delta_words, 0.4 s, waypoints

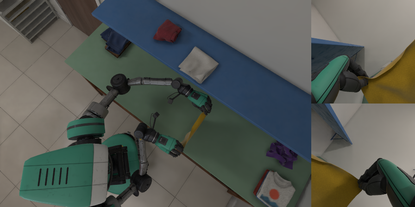R 124 928 29, 65 69 -32, 62 -72 -31, 0, tips 13 42 124, 20 48 125, 4 47 125, -13 46 121, -28 49 109. L 267 944 215, 55 70 -46, -54 72 44, 0, tips 14 -41 125, 20 -50 125, 4 -50 127, -13 -47 122, -28 -49 109. Base. Camera 1219, 0 96 27, 100 0 0

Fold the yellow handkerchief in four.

R right 1 near 1 tipaway 0t504518493i499489495m500496498l500500500 L right 1 near 1 tipaway 0t503481493i499510496m500507496r500499500l500500500 B499507494
